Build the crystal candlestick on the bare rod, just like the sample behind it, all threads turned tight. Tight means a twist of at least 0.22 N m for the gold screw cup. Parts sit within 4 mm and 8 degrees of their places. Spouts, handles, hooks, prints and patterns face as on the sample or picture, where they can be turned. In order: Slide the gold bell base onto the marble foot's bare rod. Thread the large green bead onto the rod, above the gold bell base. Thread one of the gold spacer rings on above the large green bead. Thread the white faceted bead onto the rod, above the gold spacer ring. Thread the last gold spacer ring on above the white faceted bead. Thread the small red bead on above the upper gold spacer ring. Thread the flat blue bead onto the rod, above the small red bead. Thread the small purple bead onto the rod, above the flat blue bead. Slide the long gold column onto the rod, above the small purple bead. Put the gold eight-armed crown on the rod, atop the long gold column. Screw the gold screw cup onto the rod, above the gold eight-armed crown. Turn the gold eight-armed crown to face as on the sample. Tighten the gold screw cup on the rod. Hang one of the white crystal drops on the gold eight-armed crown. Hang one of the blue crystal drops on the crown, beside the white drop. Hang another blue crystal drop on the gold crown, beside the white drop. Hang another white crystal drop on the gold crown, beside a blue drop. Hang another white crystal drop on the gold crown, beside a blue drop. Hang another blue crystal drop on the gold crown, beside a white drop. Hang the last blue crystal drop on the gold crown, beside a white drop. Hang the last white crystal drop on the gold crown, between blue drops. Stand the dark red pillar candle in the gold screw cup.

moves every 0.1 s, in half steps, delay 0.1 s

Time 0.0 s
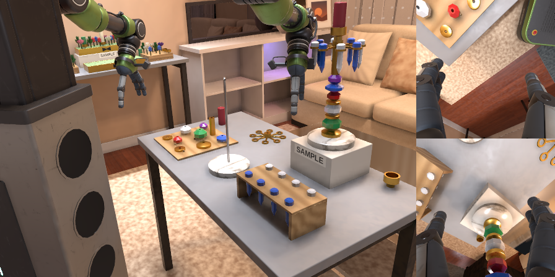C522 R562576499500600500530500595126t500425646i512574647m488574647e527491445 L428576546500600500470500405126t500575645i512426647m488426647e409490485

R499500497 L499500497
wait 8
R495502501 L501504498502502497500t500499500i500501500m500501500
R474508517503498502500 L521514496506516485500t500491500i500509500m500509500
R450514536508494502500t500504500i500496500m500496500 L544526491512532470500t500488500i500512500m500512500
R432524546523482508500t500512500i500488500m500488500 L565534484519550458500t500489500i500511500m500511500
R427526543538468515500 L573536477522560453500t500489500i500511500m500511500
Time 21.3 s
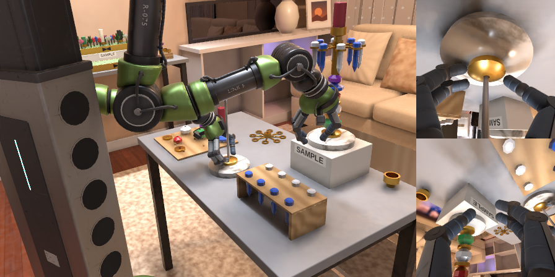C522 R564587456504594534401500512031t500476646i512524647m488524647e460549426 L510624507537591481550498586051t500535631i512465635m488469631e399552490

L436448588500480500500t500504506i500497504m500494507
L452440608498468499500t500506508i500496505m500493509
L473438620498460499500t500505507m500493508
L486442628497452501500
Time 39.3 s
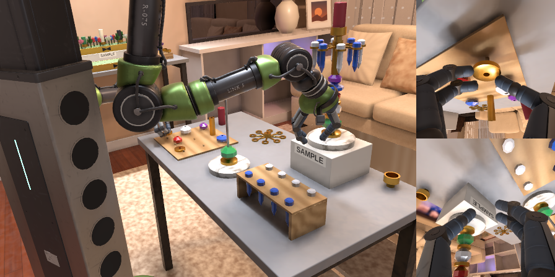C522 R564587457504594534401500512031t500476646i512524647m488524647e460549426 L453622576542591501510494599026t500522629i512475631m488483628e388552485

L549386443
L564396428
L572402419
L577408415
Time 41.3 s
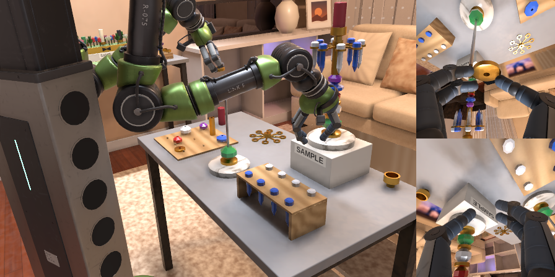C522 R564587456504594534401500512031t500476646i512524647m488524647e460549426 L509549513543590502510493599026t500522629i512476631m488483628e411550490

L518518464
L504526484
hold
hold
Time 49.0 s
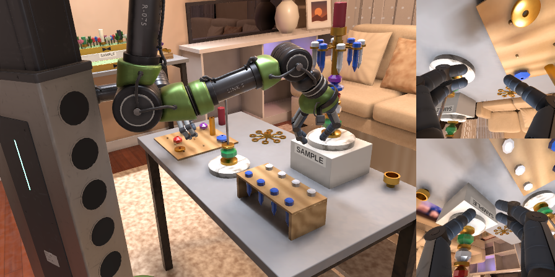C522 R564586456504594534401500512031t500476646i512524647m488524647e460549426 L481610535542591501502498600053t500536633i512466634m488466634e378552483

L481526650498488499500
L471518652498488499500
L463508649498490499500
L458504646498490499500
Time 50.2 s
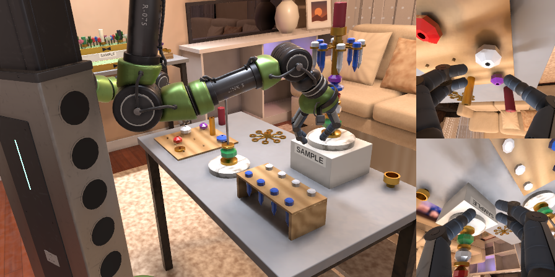C522 R564587457504594534401500512031t500476646i512524647m488524647e460549426 L470618587543590503490502600053t500536633i512466634m488466634e398551500

hold
hold
hold
L500502500
L501502498
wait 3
L500518500
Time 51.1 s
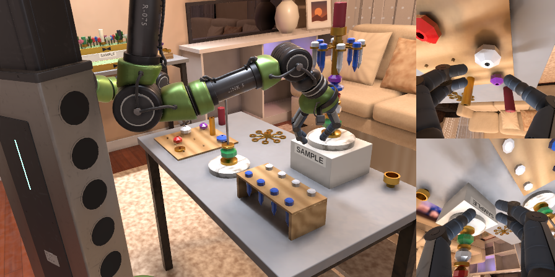C522 R564587456504594534401500512031t500476646i512524647m488524647e460549426 L470618588542590503490501600053t500536633i512466634m488466634e398551500

L500534500
L500546500
L498550499
L498544499
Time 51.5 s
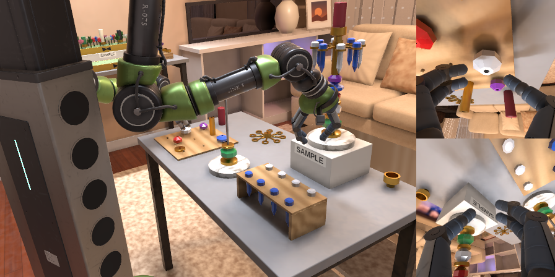C522 R564587456504594534401500512031t500476646i512524647m488524647e460549426 L470622588543590503490501600053t500536633i512466634m488466634e399551501

L498536499
L498528499
L498520499
hold
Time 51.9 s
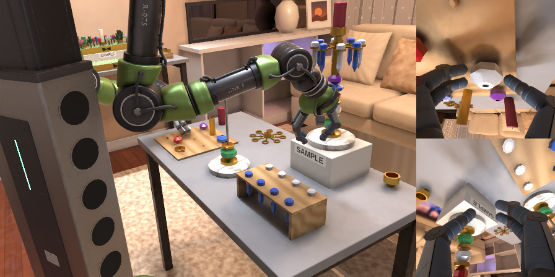C522 R564587456504594534401500512031t500476646i512524647m488524647e460549426 L470628588543590503490502600053t500536633i512466634m488466634e400551502

hold
L500504500
Lt500496497i500504497m500504497
Lt500488497i500512497m500512497
Lt500488497m500511497
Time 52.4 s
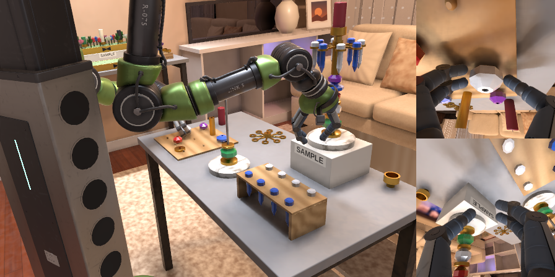C522 R564587456504594534401500512031t500476646i512524647m488524647e460549426 L470629588543590503490501600049t500534631i512468632m488468633e400551503

Lt500491499i500509499m500509499
Lt500497497i500502498m500502498
Lt500492495i500505497m500505497
Lt500488493i500508496m500508496
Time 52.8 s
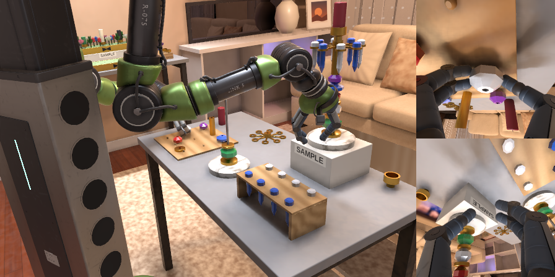C522 R564587456504594534401500512031t500476646i512524647m488524647e460549426 L470629588542590503490501600040t500529630i512472631m488473632e400551503

Lt500487494i500509496m500509496
hold
Lt500489496
hold
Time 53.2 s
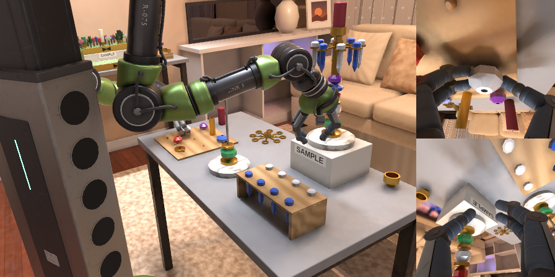C522 R564587456504594534401500512031t500476646i512524647m488524647e460549426 L470629588542590503490501600038t500528629i512472630m488473631e400551503

hold
L499478497
L500452496
L506420481500504500500
L514396464500510500500
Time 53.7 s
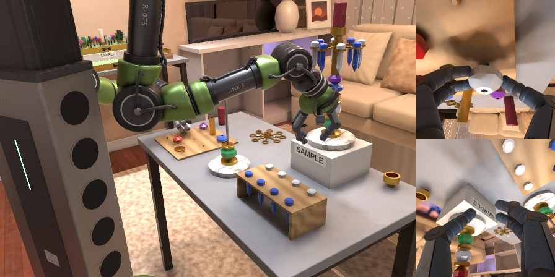C522 R564587457504594534401500512031t500476646i512524647m488524647e460549426 L470625587542591503490501600038t500528629i512472630m488473630e400551502

L522384446500516500500
L529378434500520500500
L530380427499524502500
L534380425497526501500
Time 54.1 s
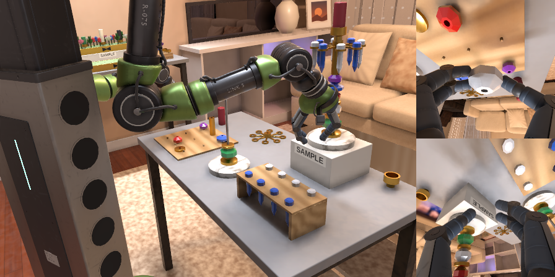C522 R564587456504594534401500512031t500476646i512524647m488524647e460549426 L474607580542591500498501600038t500528629i512472630m488473630e396552496

L532380424497528501500
L532378424498528499500
L532378424498530499500
L533380422498530499500
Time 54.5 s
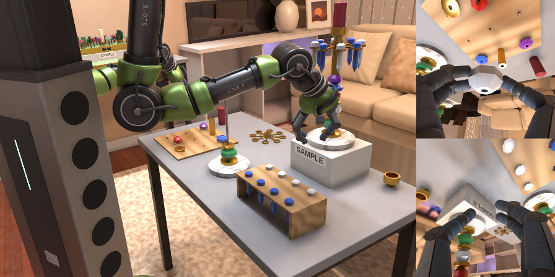C522 R564587456504594534401500512031t500476646i512524647m488524647e460549426 L479588568541591493512501599038t500528629i512472630m488473630e394552493

L533380422499532502500
L537384420499532502500
L539388416499532502500
L543394409497532501500
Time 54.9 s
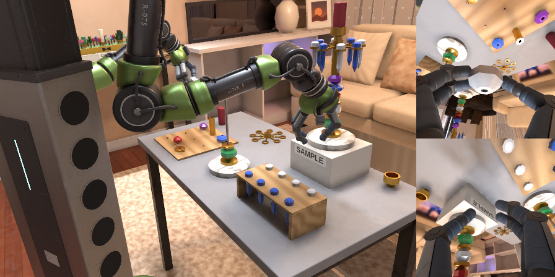C522 R564587456504594534401500512031t500476646i512524647m488524647e460549426 L484569555539591487529502596038t500528629i512472630m488473630e396552494

L547404402497530501500
L553414395498530499500
L559430389498530499500
L565444383498528499500
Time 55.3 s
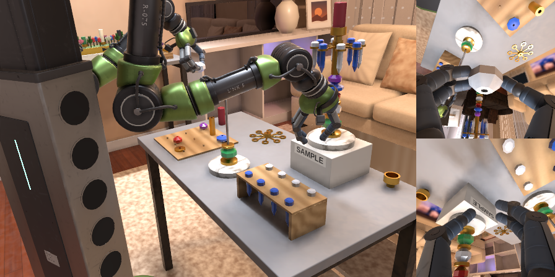C522 R564587456504594534401500512031t500476646i512524647m488524647e460549426 L492554540536591480544502590038t500528629i512472630m488473630e402551496

L568462378497528501500
L569478376497526501500
L568492382497524501500
L560502391498520499500
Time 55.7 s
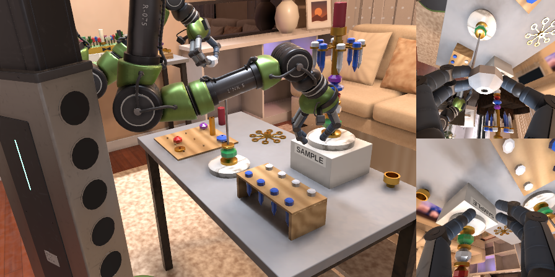C522 R564587456504594534401500512031t500476646i512524647m488524647e460549426 L503548521532591474557503582038t500528629i512472630m488473630e410550496

L549510415498514499500
L533518438
L518516464500504500500
hold
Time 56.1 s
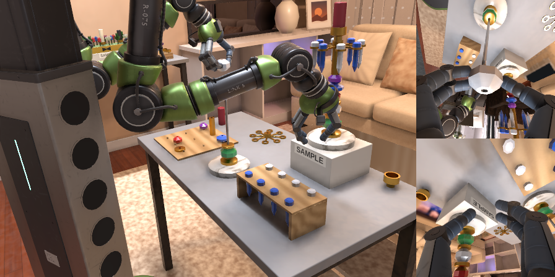C522 R564587456504594534401500512031t500476646i512524647m488524647e460549426 L511549508530591472563504578038t500528629i512472630m488473630e414549494

L501506494
hold
hold
hold
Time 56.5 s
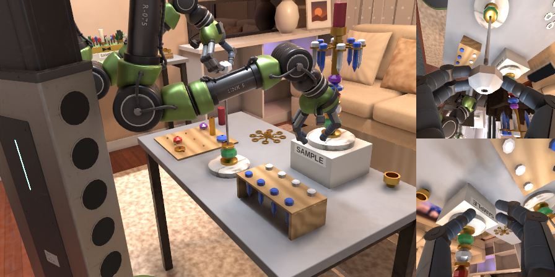C522 R564587456504594534401500512031t500476646i512524647m488524647e460549426 L511550507530591472563503577038t500528629i512472630m488473630e414549494

hold
hold
L496500500
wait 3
L497502498
L497506498502498501500
L497508498
L497510498503496502500
L497512498
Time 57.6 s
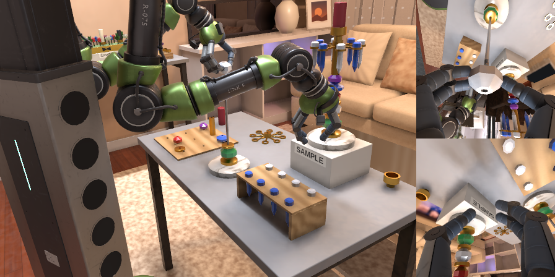C522 R564587456504594534401500512031t500476646i512524647m488524647e460549426 L511551507530591472563503578038t500528629i512472630m488473630e414549493

L498512499
L498514499
L498514499
L498514499
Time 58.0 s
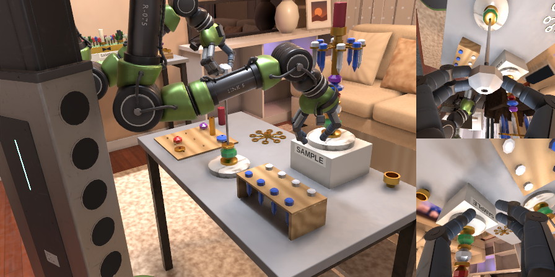C522 R564587456504594534401500512031t500476646i512524647m488524647e460549426 L511553507529592474562503579038t500528629i512472630m488473630e413549493

L498514499t500490497i500510496
L498512499
hold
hold
